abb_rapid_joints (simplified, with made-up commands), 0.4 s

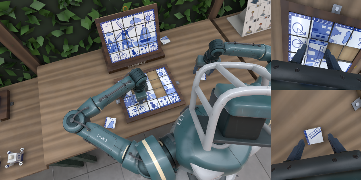R joints 83 73 -76 133 93 -96 96, 328 -273 42, 0 0 -100, 60 80 1, 69. L joints 92 38 -85 122 94 -94 -16, 359 110 47, 0 0 -100, 99 -17 0, 54. Torso joints 266. Base. Camera 37 261 864, 40 -17 -90, -46 -89 -4
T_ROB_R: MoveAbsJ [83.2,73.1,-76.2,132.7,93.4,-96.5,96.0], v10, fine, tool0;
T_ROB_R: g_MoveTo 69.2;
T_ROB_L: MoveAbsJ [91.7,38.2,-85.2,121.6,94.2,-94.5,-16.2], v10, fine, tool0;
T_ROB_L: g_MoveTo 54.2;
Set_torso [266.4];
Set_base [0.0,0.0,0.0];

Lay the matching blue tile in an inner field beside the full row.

T_ROB_R: MoveAbsJ [82.7,74.2,-76.4,132.5,92.8,-96.4,95.3], v20, fine, tool0;
T_ROB_L: MoveAbsJ [91.4,37.2,-85.3,121.2,93.7,-94.1,-14.7], v20, fine, tool0;
T_ROB_L: g_MoveTo 46.3;
Set_base [0.0,-0.1,0.0];
